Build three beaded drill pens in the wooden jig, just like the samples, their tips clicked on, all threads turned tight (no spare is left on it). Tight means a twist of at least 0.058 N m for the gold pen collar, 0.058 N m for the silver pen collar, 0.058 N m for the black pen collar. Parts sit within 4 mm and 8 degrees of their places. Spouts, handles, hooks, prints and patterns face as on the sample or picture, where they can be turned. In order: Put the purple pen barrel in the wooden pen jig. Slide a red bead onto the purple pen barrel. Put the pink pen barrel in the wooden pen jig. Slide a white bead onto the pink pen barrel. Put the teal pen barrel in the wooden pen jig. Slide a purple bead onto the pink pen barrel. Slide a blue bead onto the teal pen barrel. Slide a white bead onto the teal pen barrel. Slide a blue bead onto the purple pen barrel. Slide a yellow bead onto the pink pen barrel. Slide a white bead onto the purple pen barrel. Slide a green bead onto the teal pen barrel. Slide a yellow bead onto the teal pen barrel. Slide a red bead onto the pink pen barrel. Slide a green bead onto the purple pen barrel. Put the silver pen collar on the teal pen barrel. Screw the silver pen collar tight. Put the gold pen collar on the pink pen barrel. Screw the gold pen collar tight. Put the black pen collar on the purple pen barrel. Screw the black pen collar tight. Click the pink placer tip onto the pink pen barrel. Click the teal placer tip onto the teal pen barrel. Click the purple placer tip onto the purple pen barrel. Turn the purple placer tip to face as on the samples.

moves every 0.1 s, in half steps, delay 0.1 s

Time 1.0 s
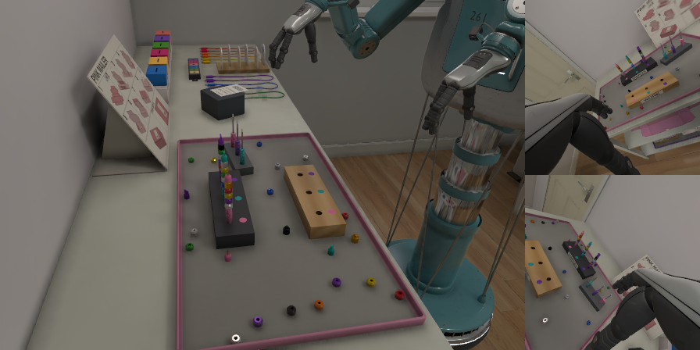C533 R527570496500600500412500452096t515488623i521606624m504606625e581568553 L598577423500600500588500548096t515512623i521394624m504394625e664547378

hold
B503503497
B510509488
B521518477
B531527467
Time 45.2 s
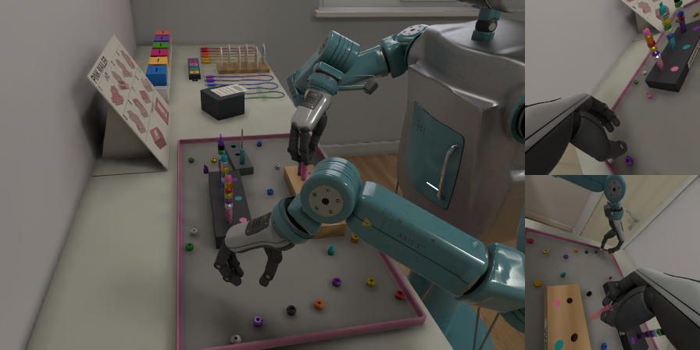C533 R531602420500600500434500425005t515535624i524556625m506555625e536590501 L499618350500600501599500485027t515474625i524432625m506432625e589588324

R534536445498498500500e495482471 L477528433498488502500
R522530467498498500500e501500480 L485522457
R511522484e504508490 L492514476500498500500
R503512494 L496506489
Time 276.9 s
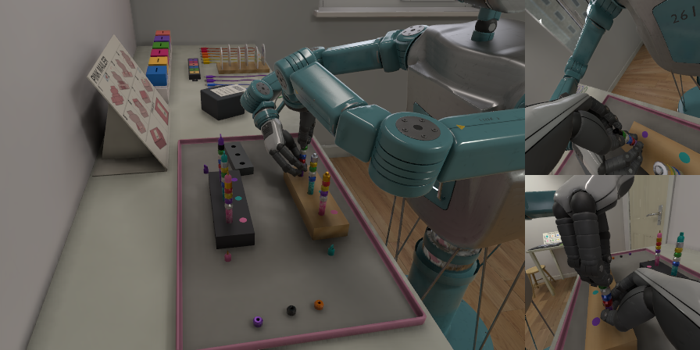C533 R530621449570567476467500405006t516537623i523556625m507559624e545585541 L530603448500600501477501403006t516464624i524441626m506446625e554563363

Rt499522491m499490496 L500500500500464500500t500501500i500499500m500499500
L500502500500434500500t500501500i500499500m500498500
L500502498500414500500t500502500i500498500m500497500
L502500500500406500500t500503500i500497500m500496500
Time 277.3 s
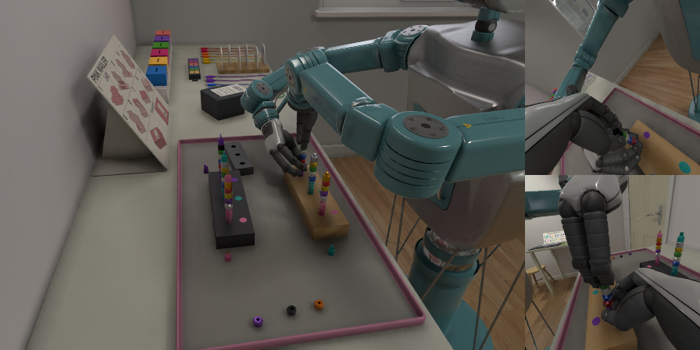C533 R530621449570567476467500405005t515537623i523556625m506559624e545585541 L530603448500600499511499401009t516466625i524439626m506445625e556558357

L502500500500406500500t499507499i500494499m500490500e505466493
L502500500500404500500t499505499i500496499m500489500
L500500502502400500500m501489501
L500498502502396502500
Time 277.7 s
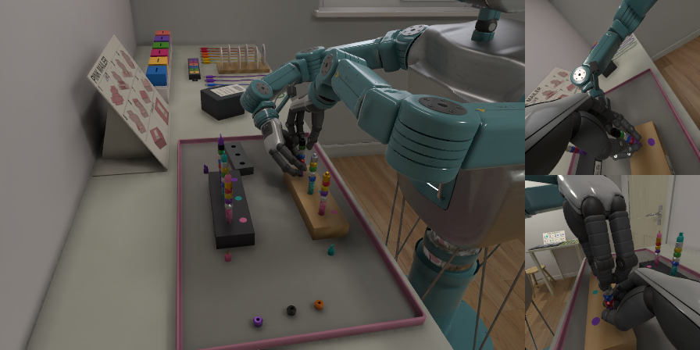C533 R530621449570567476467500405005t515538623i523555625m506560624e545585541 L530603448501600499565499424021t516471624i524435625m506436624e556553357

L500498502500394502500m500500501
L500498502500394500500m500503500e483480588
L500500500500394500500e489476600
L500500500498394500500
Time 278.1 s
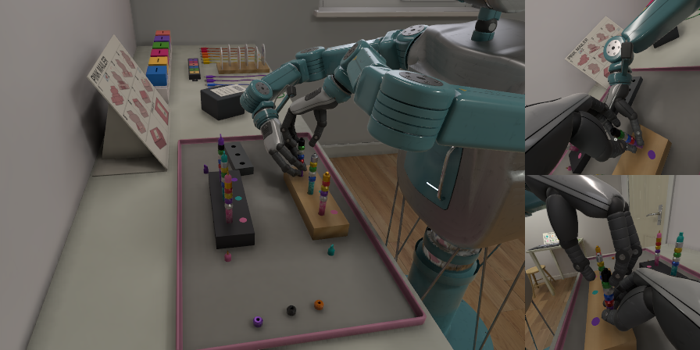C533 R530621449570567476467500405005t515538623i523556625m506560625e545585541 L530603448501600501600499498024t516472624i524434625m507433625e552548376

L500498500498394500500m500501500e497498597
L500500500498394500500e504498596
L500500500498396500500e511484587
L502500500498420502500
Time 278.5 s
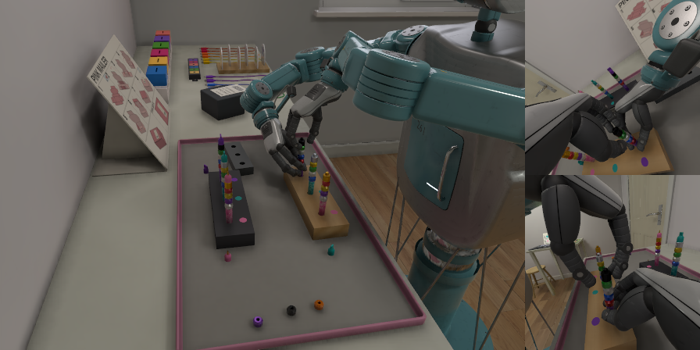C533 R530621449570567476468501405005t515538623i523556625m506560625e545585541 L530603448501600500573499568023t516472624i524434625m507434625e553547395

L500500500500450502500
L500500500500476500500
hold
hold
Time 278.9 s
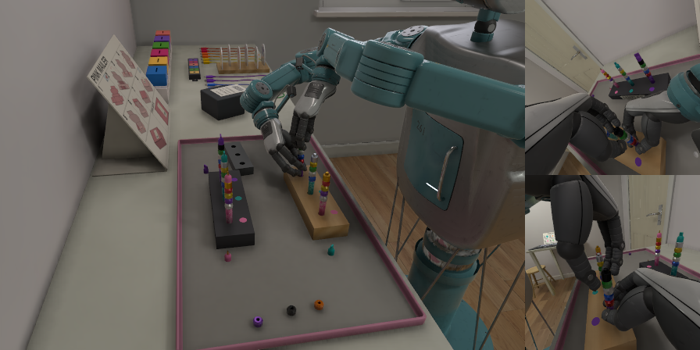C533 R530621449570567476468501405005t515538623i523556625m506560625e545585541 L530603448500600500548500588023t516472624i524434625m507434625e554547400

hold
L494500499t500497500i499504500m500505500
L490500498
L492500499t500497500i500504500m500505500
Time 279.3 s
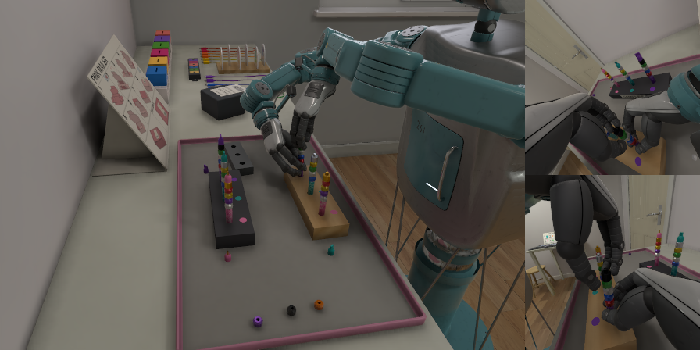C533 R530621449570567476467500405005t515538623i523556625m506560625e545585541 L529603448501600500547500588020t516471624i524436625m507436625e554547400

Lt499497500i500504500m500505500
Lt499497500i500504500m500505500
L500500500500504500500t500497500i500505500m500504500
L504500501500514500500t500499500
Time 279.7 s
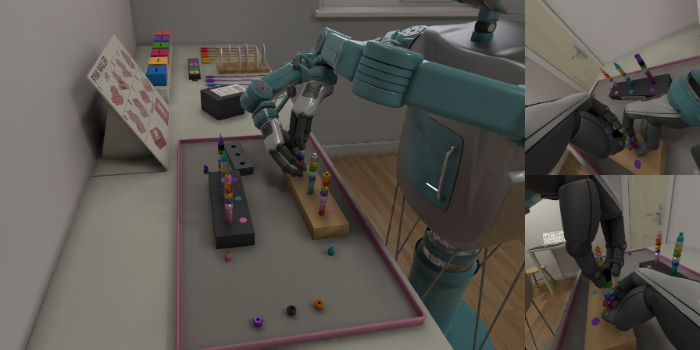C533 R530621449570567476467500405005t515538623i523556625m506560625e545585541 L529603448501600500548500588012t515468624i524440625m507442626e554547400

L510500502500528500500t500496499i500501499m500502498e499488480
L508500501500556500500t501491497i499502498m499504497e498480463
L502500500500580500500t501488496i499504498m499505497e497478445
L500500498500592500500i499506498m500505498
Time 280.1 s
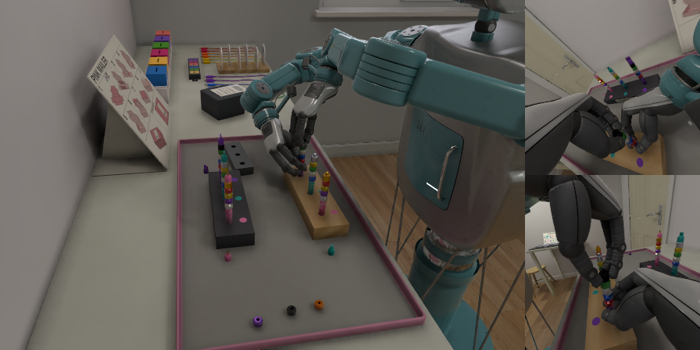C533 R530621449570567476468500405005t515538623i523556625m506560625e545585541 L530603448500600500572500570008t516465623i524442625m506444624e553544393

L500500498502596500500t500490497i498507498m500506498
L502500500502596500500t499489496i498508497e498516408
L502498500500594500500t497491497m500504498
L500500500500594500500t495494498i499507498m500501499
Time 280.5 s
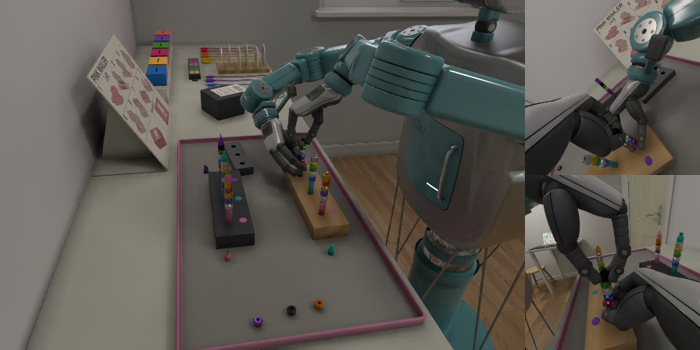C533 R530621449570567476467500405005t515538623i523556625m506559624e545585541 L530603448500600500599500517005t519464623i523441625m506446624e553544380

L500500500500596500500
L500500500500596498500t494492497
L500500500500592498500m500502499
Rt498521491 L500500500502570500500t494493498e511516459
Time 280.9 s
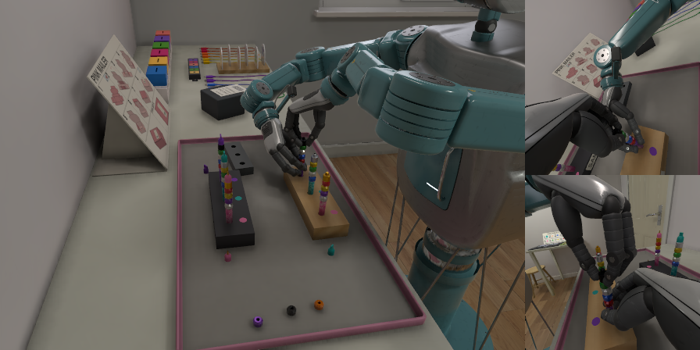C533 R530621449570567476467500406005t516538623i523555624m506559624e545585541 L530603448501600500583499444005t518464623i523442625m506446624e556551360

L500500500502546500500
L500500500500534500500t494493497i499507497
L500500500500532500500t494490496i499508497m500503499
L500500500500532500500t494489496i499509497
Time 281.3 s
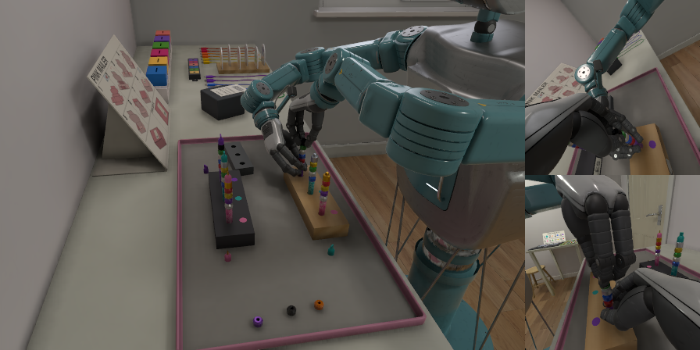C533 R530621449570567476467500406004t517537624i523555624m505558623e545585541 L530603448500600500562500421005t518464623i523442625m506446624e557552357

Rt496522490 L500500500500532500500t494488496m500504499
L502500500500530500500t494487495i498510496m500505498
L502500500500530500500e500506500
L502500500500532500500
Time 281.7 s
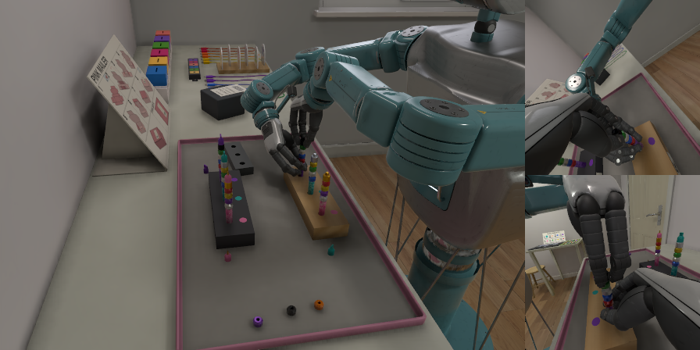C533 R530621449570567476467500406004t517537624i523555624m505558623e545585541 L530603448500600501540500408005t517464623i524442625m506446624e557555356

Rt495522490m501492498 L502500500500532500500
L500502500500530500500
L500500500500530500500
L502500500500532500500
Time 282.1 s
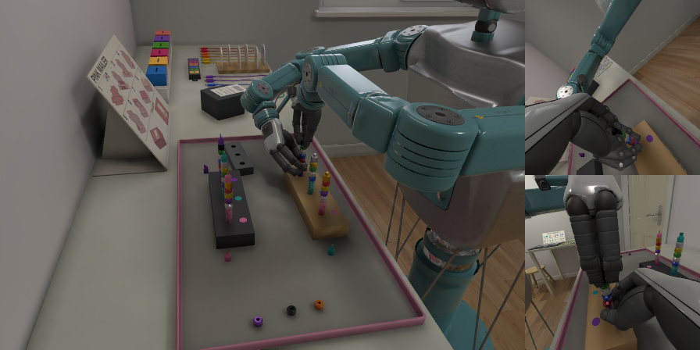C533 R530621449570567476467500406004t517537624i523555624m507558623e545585541 L530603448500600501520501402005t517464623i524442625m506446624e556558357

L502500500498532500500
R500500500500500500500t494522490m499493499 L500500500500498500500t493487495m500503499
hold
hold
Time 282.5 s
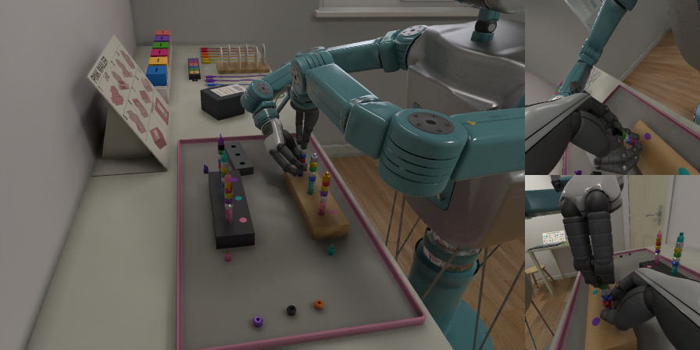C533 R530621449570567476467500406005t517537624i523555624m507558623e545585541 L530603448500600500508500400004t514463623i524441625m506448624e556560358

Lt499487495i498512496
hold
Ri499495498 Lt500488496i498511496
Rt495518492i500497499m500494498 L500500500500490500500t500495499i499505499m500501500
Rt495516493i500498499m500495499 L500500500500474500500t499500500i500499500m500499500
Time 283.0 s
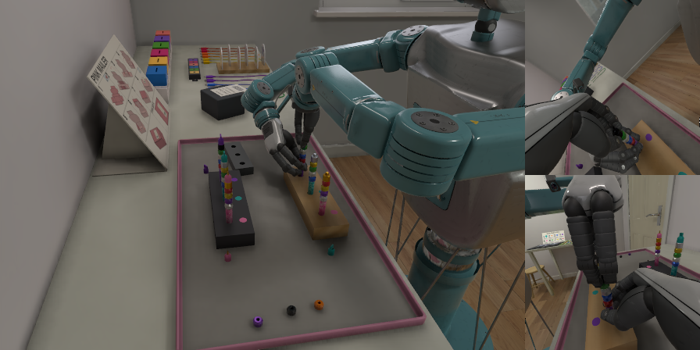C533 R530621449570568476467500406005t516537624i523555624m506559624e545585542 L530603448500600501512501401003t512463623i524442625m506448624e556559357

Rt495514495i500499500 L502502502500474500500t499501500i500499500
Rt496513495m500495499 L503502505500486500500t499501499i500498499m500498500
Rt497512496 L501498504t500502499i500498499m500497500
Rt498511496 L500492502t500504500i500497500m500494501
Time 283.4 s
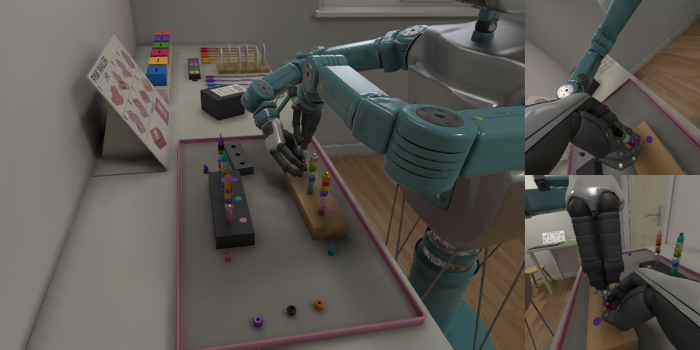C533 R530621449570567476467500406006t514537624i524556625m506560625e545585542 L530603449500600501527501404007t512465623i524439625m506448623e556557356

Rt499505498i500499500m500497499 L500482500t501508501i500492500m500483501
Rt501500500i500501500m500500499 L500474500t502502501i500499500m500487501
Rt500498500i500501500m500501500 L497474495t502503501i500499500m500491501
Rt500498500i500502500m500501500 L493480491t502502501m500499501
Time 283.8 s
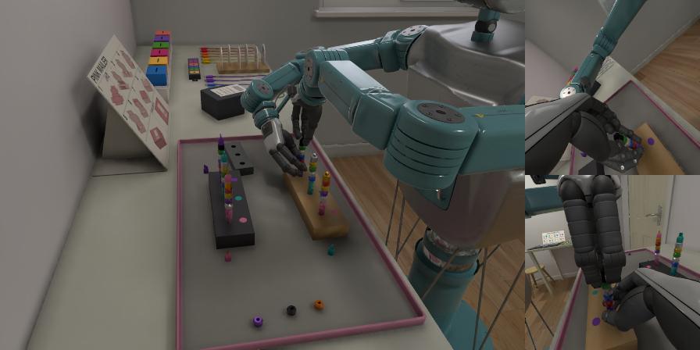C533 R530621449570567476467500406007t514537624i524556625m506561625e545585541 L530600449500600501526501404022t513471623i524434625m506434624e556556356

Rt500498500i500502500m500502500 L484482475i500499500
Rt500499500m500501500 L473478459m500502500e512490476
R496496501t500493500i500507500m500506500 L462474439
R491490503t500492500i500509500m500506500 L452474425
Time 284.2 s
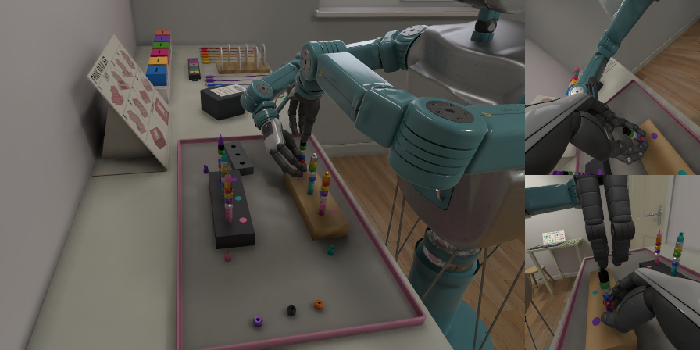C533 R530621449570567476467500406012t514534624i524558625m506563625e545585541 L527596444500600501526501404024t515473624i524434625m506433625e558554353

R481476503501500504500i500508500m500504500 L452478425500496500500
R471462501504500511500t501496500 L457482434500490500500
R469442493505500517500 L463484443498480500500
R469426478506500521500t501499501 L467486446498470500500
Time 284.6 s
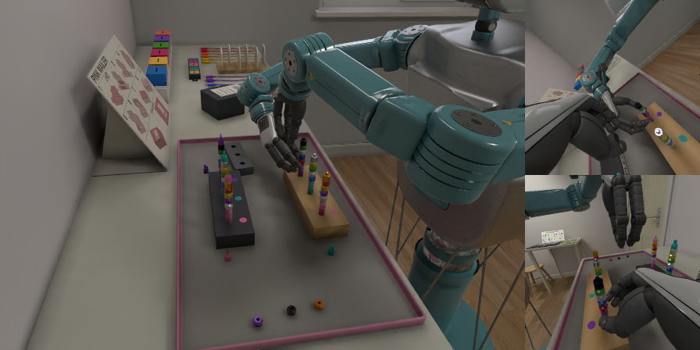C533 R525615449566571477467500406027t515526624i524568625m506568625e543581540 L517590428500600501531501405024t515473624i524434625m506434625e562554345

R478418464508498524500 L467486447500464500500
R490418452508498524500e471442467 L466488449500462500500e521480475
R499430449507500519500e475442467 L468488450500462500500
R502442456505500517500e481454468 L468490450498464500500
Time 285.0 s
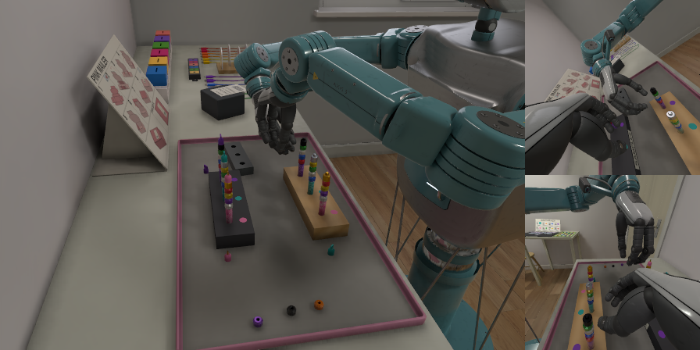C533 R521599441554582482468500405028t515525625i524568625m506568625e537569534 L510588417500600501554501416024t515473624i524434625m506434625e566550340

R501460470504500513500 L468494450498462502500
R499474480 L468496450500462502500
R500488490 L468502450500462500500
R501496496500500500500 L466506449500462500500
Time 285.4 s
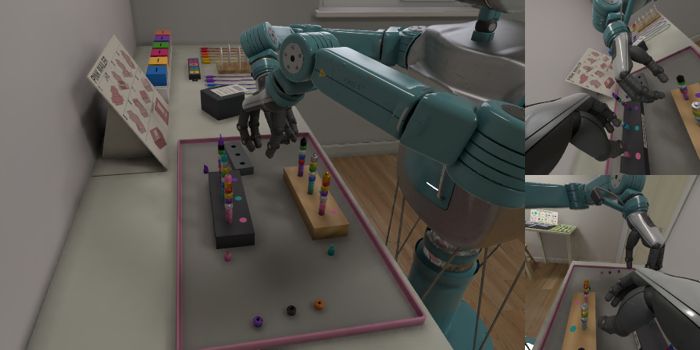C533 R521592435548586484468500405028t515526625i524568625m506568625e535565530 L503586406500600501575501434024t515473624i524434625m506434625e569549337

R500500500 L468514450500462500500
L470520452500464500500
L471528454498464500500
L473534457498462500500
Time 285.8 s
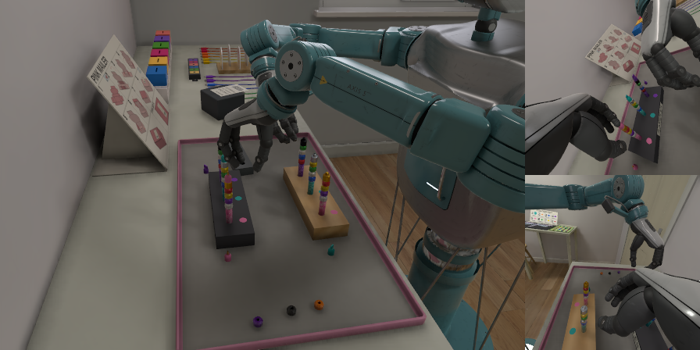C533 R521591435548586484468500405028t515526625i524568625m506568625e535565530 L497589397500600501588500453024t515473624i524434625m506434625e571549335

L476540463500462500500
L479548468500462502500e498508500
L482552475500464502500e495508503
L487554480498464500500
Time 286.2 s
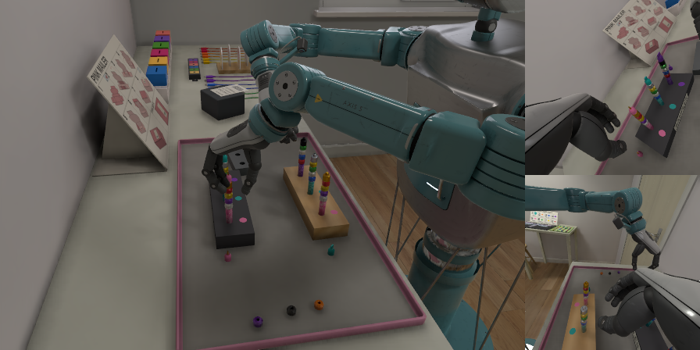C533 R521591435548586484468500405028t515526625i524568625m506568625e535565530 L492599388500600500598500483024t515473624i524434625m506434625e570551335

L491560484498470500500
L492568486500480500500
L493572491500490500500
L495570493
